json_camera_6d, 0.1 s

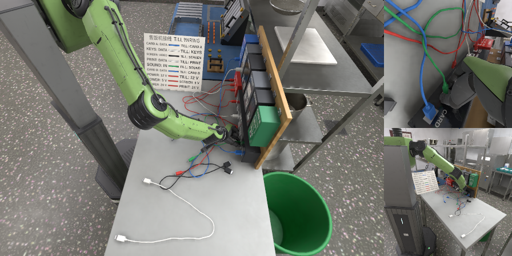R 214 65 904, 78 50 39, 0 -61 79, 8, tips 18 32 123, 15 66 125, 6 44 74, -10 40 66. Base. Camera 1628, 2 -61 -79
{"arm": {"position": [0.214, 0.065, 0.904], "rotation": [-0.628, 0.615, 0.476, -0.001, -0.613, 0.790], "gripper": 0.008, "thumb": [0.018, 0.032, 0.123], "index": [0.015, 0.066, 0.125], "middle": [0.006, 0.044, 0.074], "ring": [-0.010, 0.040, 0.066]}, "base": [0.000, 0.000, 0.000]}

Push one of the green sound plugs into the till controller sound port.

{"arm": {"position": [0.217, 0.066, 0.902], "rotation": [-0.630, 0.618, 0.471, -0.005, -0.609, 0.793], "gripper": 0.000, "thumb": [0.017, 0.047, 0.119], "index": [0.018, 0.049, 0.120], "middle": [0.006, 0.043, 0.071], "ring": [-0.010, 0.041, 0.063]}, "base": [0.000, 0.000, 0.000]}
